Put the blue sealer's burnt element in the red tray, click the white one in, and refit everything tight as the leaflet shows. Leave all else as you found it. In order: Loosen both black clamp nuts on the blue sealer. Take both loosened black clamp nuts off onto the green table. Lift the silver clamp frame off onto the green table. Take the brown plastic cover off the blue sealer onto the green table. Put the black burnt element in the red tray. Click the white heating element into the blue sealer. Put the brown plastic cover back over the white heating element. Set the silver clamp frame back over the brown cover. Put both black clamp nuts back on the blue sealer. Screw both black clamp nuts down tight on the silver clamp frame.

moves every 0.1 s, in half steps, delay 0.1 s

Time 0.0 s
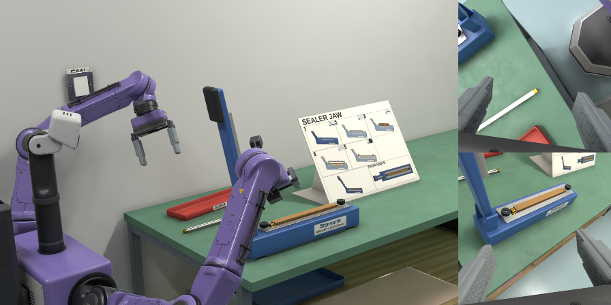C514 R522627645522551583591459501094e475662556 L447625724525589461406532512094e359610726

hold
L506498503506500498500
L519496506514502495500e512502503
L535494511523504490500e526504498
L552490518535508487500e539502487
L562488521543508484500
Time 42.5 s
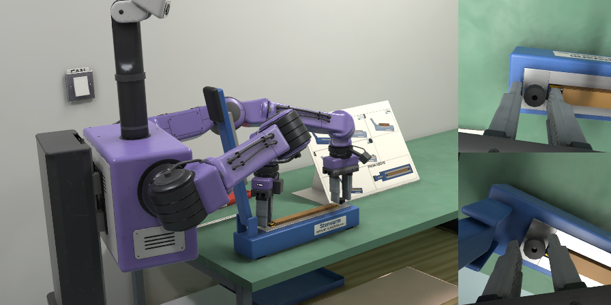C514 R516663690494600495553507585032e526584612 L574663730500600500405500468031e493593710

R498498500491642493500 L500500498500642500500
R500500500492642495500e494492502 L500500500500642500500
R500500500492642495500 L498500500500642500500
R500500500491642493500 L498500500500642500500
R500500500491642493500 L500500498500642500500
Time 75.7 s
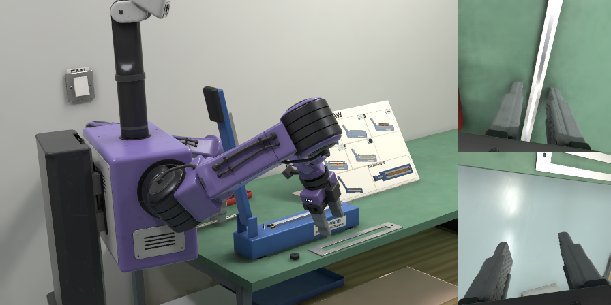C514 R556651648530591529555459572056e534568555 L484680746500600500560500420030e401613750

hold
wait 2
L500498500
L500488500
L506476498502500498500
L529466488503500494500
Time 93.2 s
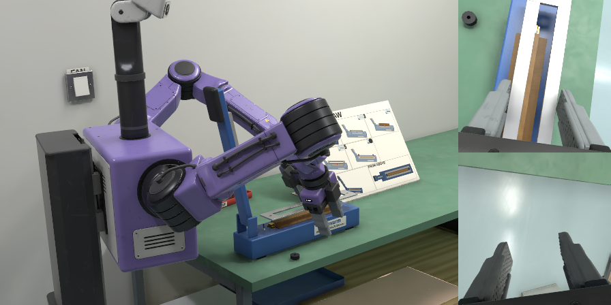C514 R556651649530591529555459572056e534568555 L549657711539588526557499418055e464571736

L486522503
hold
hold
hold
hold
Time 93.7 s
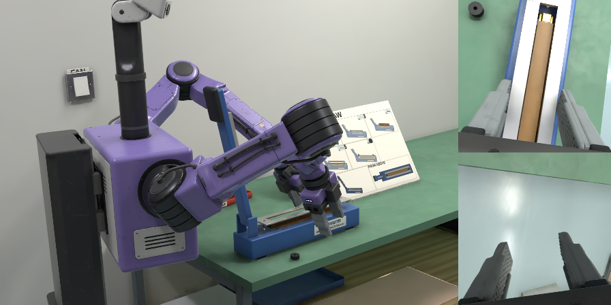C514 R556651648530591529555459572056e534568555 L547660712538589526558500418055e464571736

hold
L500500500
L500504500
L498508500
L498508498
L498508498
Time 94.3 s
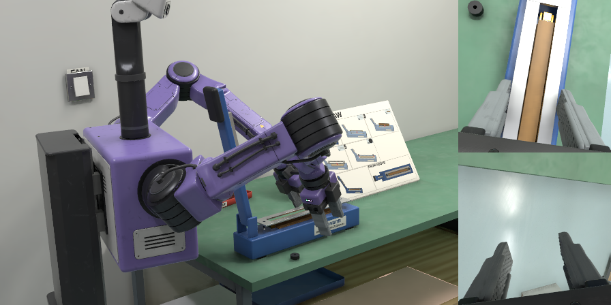C514 R556651648530591529555459572056e534568555 L547662712538589526558500418055e464572736

L498508498
L500510500
L500510500
L500510500
L498508498
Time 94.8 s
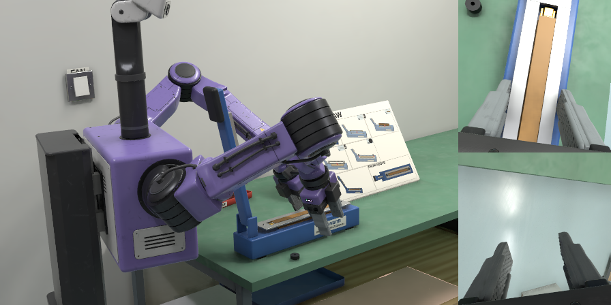C514 R556651648530591529555459572056e534568555 L547664712538589526557500418055e465572736

L498506498
hold
hold
hold
L500502500500500500515
hold
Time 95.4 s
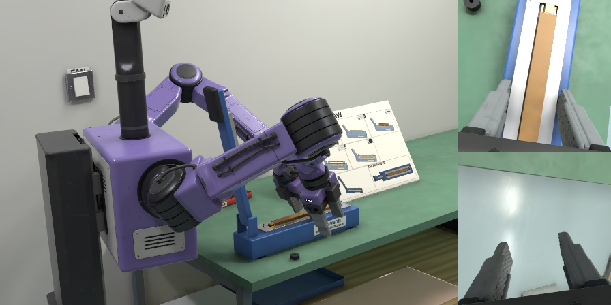C514 R556651648530591529555459572056e534568555 L547665712538589527557500418055e466573736

hold
hold
R494502502500504502500 L498494498e496504504
R487506509504510506500 L494484495
R475514518509522511500 L488472497498494498500
R462522527514534519500 L482458505494486497500
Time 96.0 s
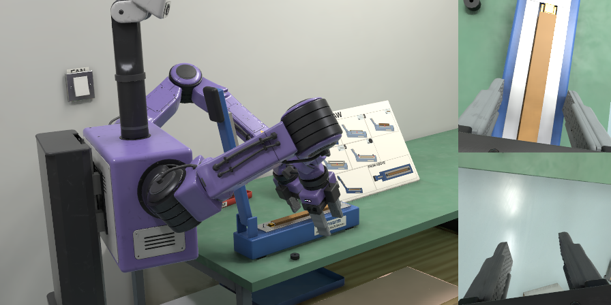C514 R555651649529591529559459570056e534569556 L547664711538589527558500418070e465572737

R451528536518546525500 L487462531485464491500
R443532543520554528500 L498476568473436484500e460502525
R440534547521558532500 L510498601462414481500e468520529
R438534547521558534500 L520516623456402478500e474532530
R440534547521558532500 L525526630456398478500e486534523
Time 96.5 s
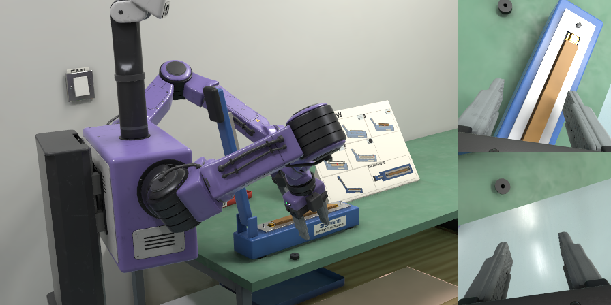C514 R543658658522592532586466537056e538574564 L546659723536590526584481449070e457573741

R443532541519554531500 L525528630458396477500e496534518
R451526534514546527500 L522524617464404481500e503530512
R462520525510534521500 L516516597471420484500
R475512518507522513500 L509508565481446490500
L505502534491470493500
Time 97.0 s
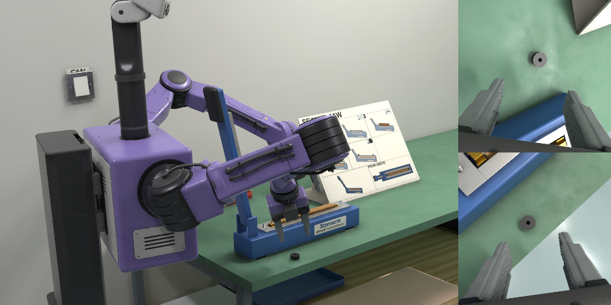C514 R533663665516592535598482503056e540580570 L551664747532592523592464517070e457579744

hold
L500498502500498498500
R500500498
L500500500
hold
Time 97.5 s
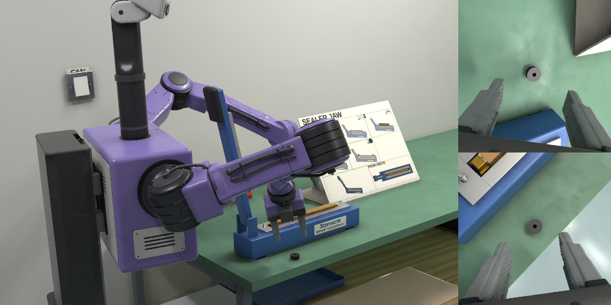C514 R532664666515592536599484498056e540581571 L551664751532592523588462530070e457580744

R500504502496504502478 L502504500496494502464
R502508504493512509500 L504508502490484505500
R505516510487526515500 L508514505481470508500
R507522515480538522500 L513522509473454512500
R508524519474546524500 L515524511467442515500
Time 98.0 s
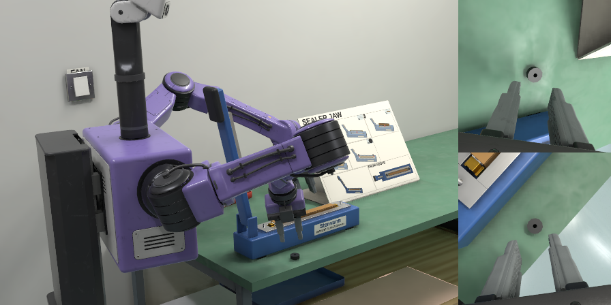C514 R532666667513594530599490490034e540582576 L552666752526594520584468543034e462581742

R508524519472550524500 L515524511465436519500
R508528519470552523500 L515526511468434521500
R508534519469552519500 L515530509472436522500
R505540516475544514500 L515538507478446520500
R503544510483528509500 L510546505485462513500
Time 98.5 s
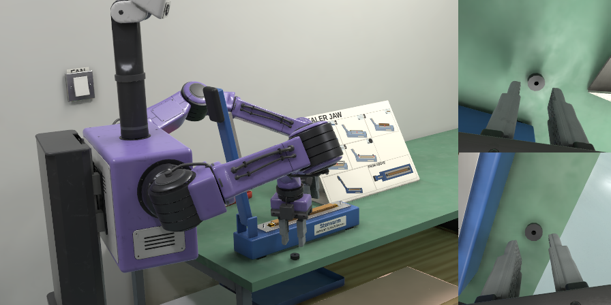C514 R534671671504600508591500458034e539586589 L555671754507600506560491579034e473588737

R502542504492514505500 L506546503493478509500
R500538500 L500538500
R500526500 L500526500
L500514500
hold
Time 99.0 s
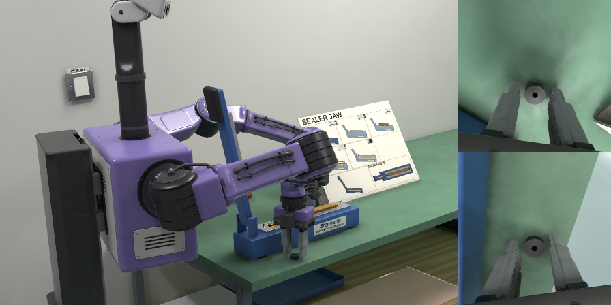C514 R535680672500600500584500446034e538592595 L556680755500600500545500589034e481598731

hold
hold
R500500500500500500479 L500500500500500500479
hold
hold
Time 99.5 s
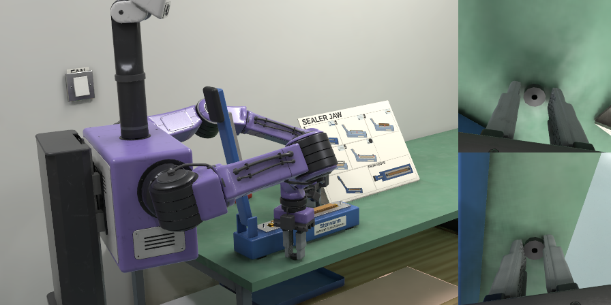C514 R535681673500600500584500446023e538592595 L556680755500600500545500589024e481598731

hold
R500498500 L500498498
R500488500 L500486498
R498472500498498500500 L502472496e489488507
R488444505498482500500 L513448483500492498500
R477422514498462502500 L527426464500482498500
R462404531499434506500 L542410444500468500500
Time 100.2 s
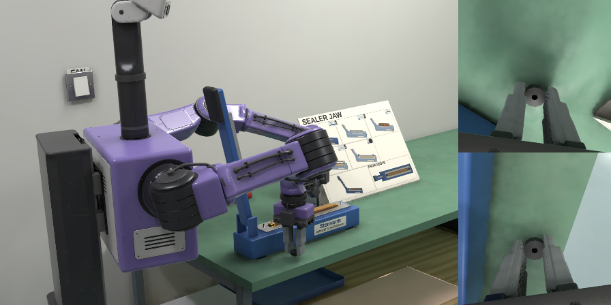C514 R534675673500600500587500451023e537588595 L558675753500600500543500590024e480595732

R450400544497412508500 L552406427500456500500
R437412559497404510500 L559412417500440502500
R429432568497410510500 L561424413500430500500
R433462566499428508500 L554452421500428500500
R444486553500448506500 L545480436500436500500
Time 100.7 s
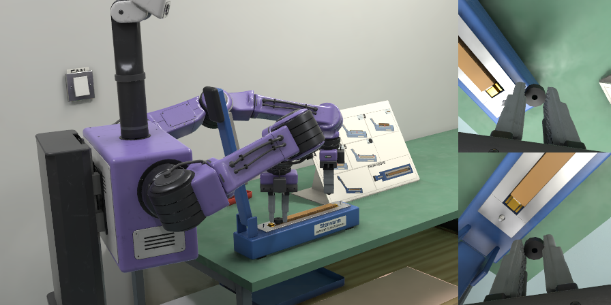C514 R522656684495600496599506511023e529582607 L569656737500600500505500600024e488589719

R464500531502470504500 L529498459500458500500
R483502513502486502500
hold
R498500500
hold
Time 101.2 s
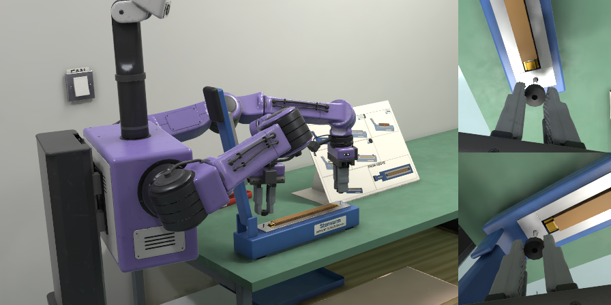C514 R516656690494600496595507529023e526583610 L574655730500600500481500598024e492591713

R500504500 L500502500
R500516500 L500516502
R500530498 L500530502
R500534498 L500534502
R500530498 L500530500
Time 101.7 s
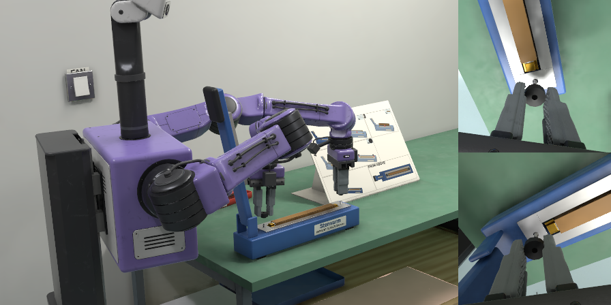C514 R516659690494600496595507529023e527585611 L574658730500600500481500598024e492593713

R500524500 L500524500
R500520500 L500520500
L500512500
hold
hold
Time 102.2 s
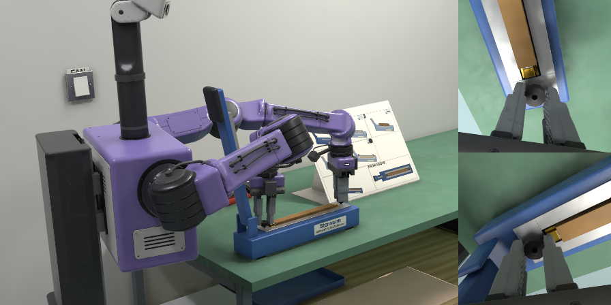C514 R516663690494600496596507529023e527587611 L574663730500600500481500598024e492595713

R500502500496548498500 L500502500498548500500
R500502498494598497500 L500502500500598500500
R500502500492636495500e498498502 L498502500500636500500
R500502500489646493500 L498502500500646500500
R500502500489648493500 L498500500500648500500
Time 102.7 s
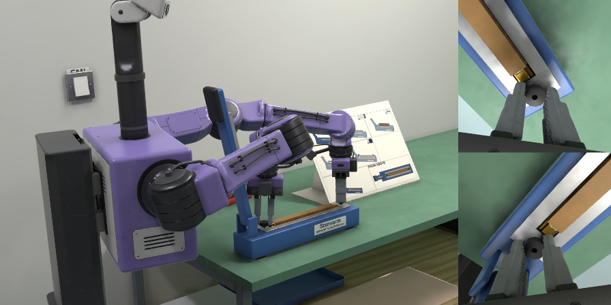C514 R516663690494600496596505473022e527587611 L574663730500600500536500593024e492596714

R500502500489648493500 L500500500500650500500
R500502498491648493500 L500500500500650500500e499514506
R500502498489650493500 L500500500500650500500
R500500498489650493500 L500500500500650500500
R500500498487650493500e495496506 L500500502500650498500
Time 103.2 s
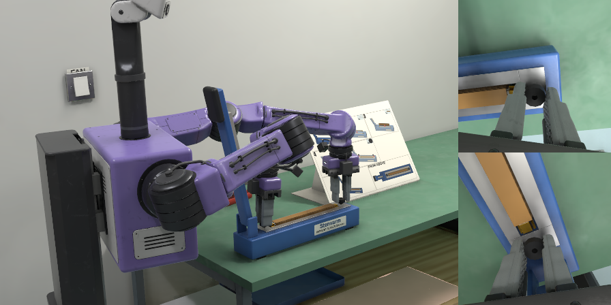C514 R516663690493600497518498402022e528587611 L574663730500600500600500507024e492598715

R500500498487648493500 L500500502500648498500
R500500498485648493500 L500500502500648498500
R500500498485648493500 L500500500500650498500
R500500498488642495500 L500500500500642498500
R500500500492600497500 L500500500500600498500
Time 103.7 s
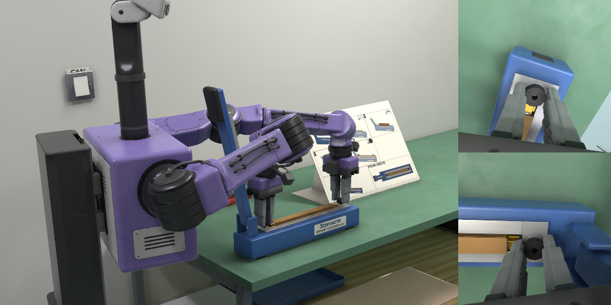C514 R516663690494600496420493441022e527586611 L574663730500600500550500414024e491599716

R500500500494552499500 L500500500500552500500
hold
R500500500498504500500
hold
hold
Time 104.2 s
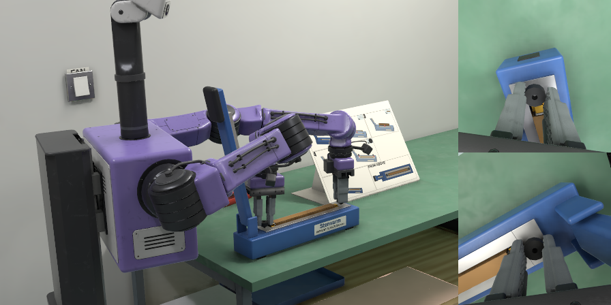C514 R516663690494600495405493471022e527586612 L574663730500600500519500402024e491599716

R500500500504450504515 L500500500500450500514e500504502
R500500500507400507510 L500500500500400500508
R500500500509364507500e500498500 L500500500500364500500
R500500498509354507500 L500500500500354500500
R500500498509352507500 L500498500500352500500
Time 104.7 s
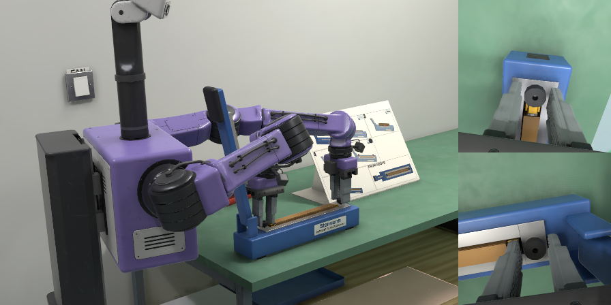C514 R516664690494600495436492424032e527586611 L574663731500600500569500428032e491599716

R498500500509352507500 L500498500500350500500
R500498500509352507500 L500498500500350500500
R500500500511350507500 L500500500500350500500
R500500500511350507500 L500500498500350500500
R500500500509350507500 L500500498498350500500e504500498
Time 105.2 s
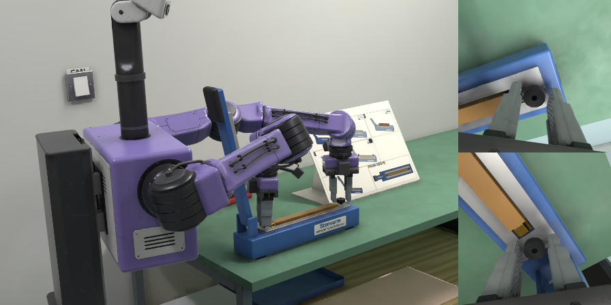C514 R516663690494600495541498409032e527587611 L574663731500600500595499531032e492596715

R500500500509352507500 L500500500498350500500
R500500500509352507500 L500500500498352500500
R498500500511352507500 L498500500500352502500
R500498498509360507500 L500498500500360502500
R500498498506400505500 L500498500500400500500
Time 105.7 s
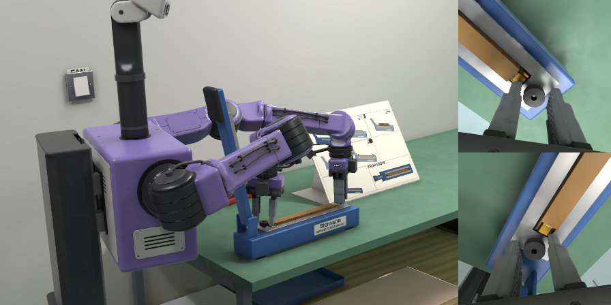C514 R516664690494600495600506496032e527587611 L574663731500600500514500599032e492596714

L500498500500448500500
hold
hold
hold
R500500500498550498481e498496502 L500500498500550500481
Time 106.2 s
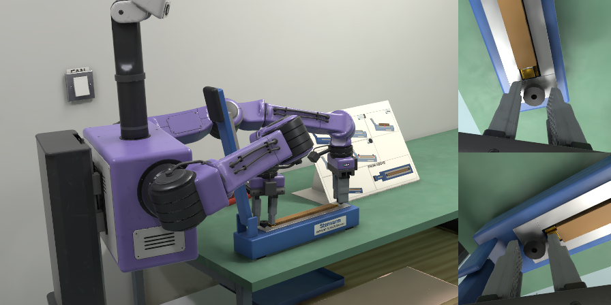C514 R516663690494600495595508529032e527587611 L574663731500600500481500598032e492595713

R500500500494598495500 L500500498500600500500
R500500500491636493500 L498500500500636500500
R500500500491646493500 L498500500500646500500
R500500500491648493500 L498500500500648500500
R500500500489648493500 L498500500500650500500e499512510
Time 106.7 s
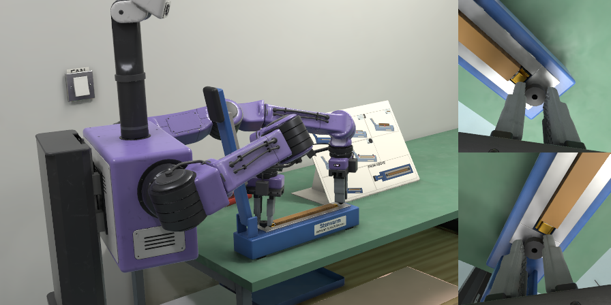C514 R516663690493600496588504453022e527587611 L574663730500600500556500583024e492596714

R500500500489650491500 L500500500500650500500
R500500500489650491500e494492504 L500500500500650500500
R500500500489650491500 L500500500500650498500
R500500498487648493500 L500500502500650498500
R500500498487648493500 L500500502500650500500
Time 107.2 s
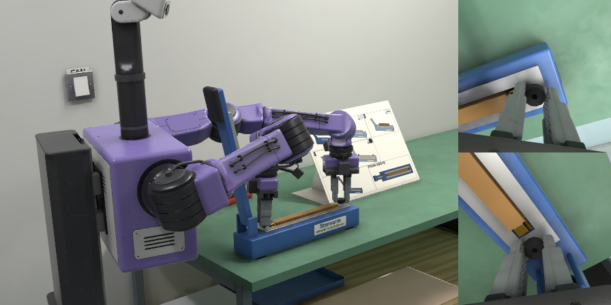C514 R516663690494600497496496400022e527586611 L574663730500600500599500485024e492598716

R500500498487650493500 L500500502500648498500
R500500498488650495500 L500500500500648498500
R500500498490642495500 L500500500500640498500
R500500498492600497500 L500500500500600500500
L502500500500552500500
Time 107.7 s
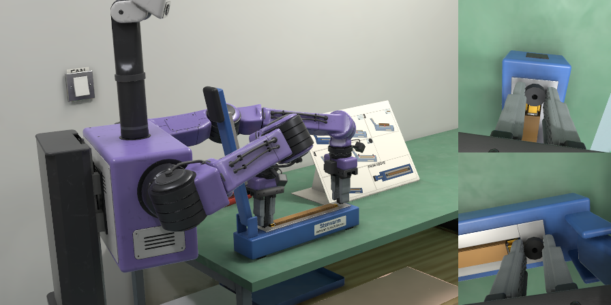C514 R516664690494600496410493458022e527587611 L574663730500600500533500406024e491599717

L502500500500518500500
Re495494506
hold
hold
hold
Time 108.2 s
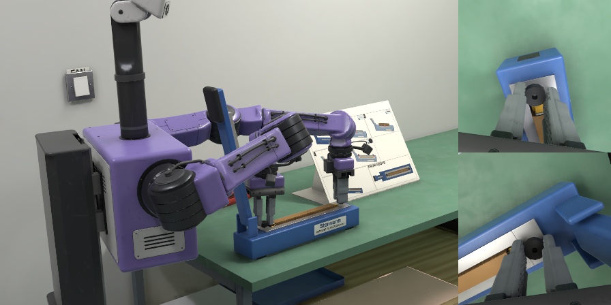C514 R516664690494600496405493470022e527586612 L574663730500600500519500402024e491600716

R500500498502452504514 L500500500500450500515e498504504
R500500498504402506510 L500500500500400500508
R500500500507364507500 L500500500500362500500
R500500500509354507500 L500500500500352500500
R500500500509350507500 L500500500500350500500
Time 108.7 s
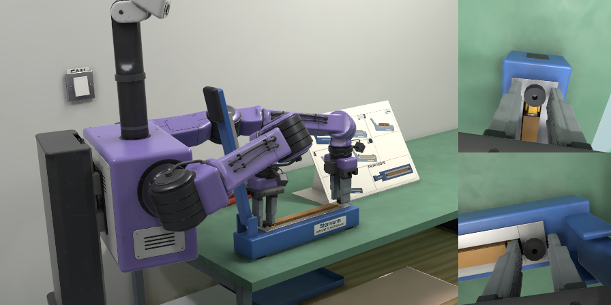C514 R516664689494600495427492432032e527586612 L574663730500600500560500420032e491600716

R500500500509350507500 L500498500500350500500
R500500500509350507500 L502500498500350500500
R500500500511352507500 L500500498500352500500
R500500500511352507500 L500500500500352500500
R500500500511352507500 L500498500500350500500e500496498
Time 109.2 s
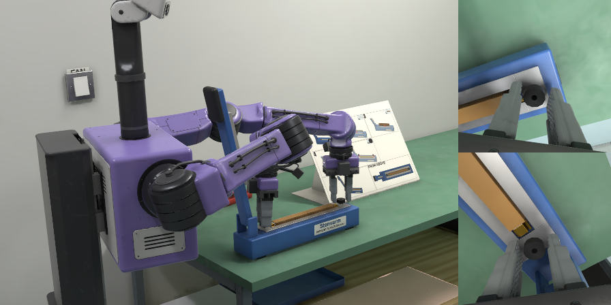C514 R516664690494600495541498409032e527587611 L574663730500600500595500531032e492597715

R500500500509350507500 L500500500500350500500
R500500500509350507500 L500500500498350500500
R500500500509350507500 L498500500498352500500
R500498498509360507500 L498498500500360500500
R500498498506402505500 L498498498500400502500
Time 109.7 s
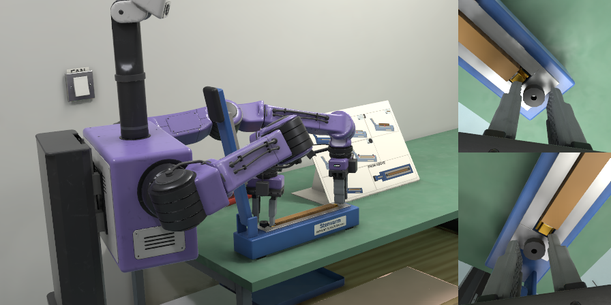C514 R516664690494600495600506497032e527587612 L574663731501600500514500599032e492595714

R500498500504448504500
R500500500 L500500500500482500500
hold
hold
hold
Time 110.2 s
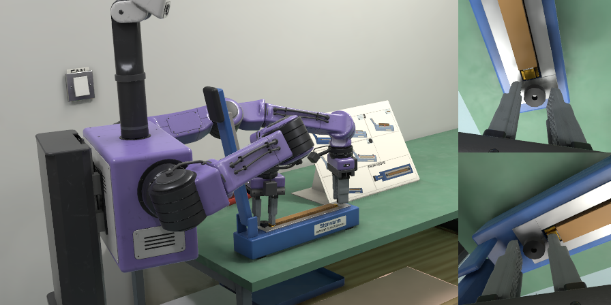C514 R516664690493600495595508530032e527587611 L574663730500600500480500598032e492595714

R500500500496550496481e496494500 L500500500500550500481
R500500500494600495500 L500500500500600500500
R500500500491636493500 L500500500500638500500
R500500500491646493500 L500500500500648500500
R500500500491650493500 L500500500500650500500
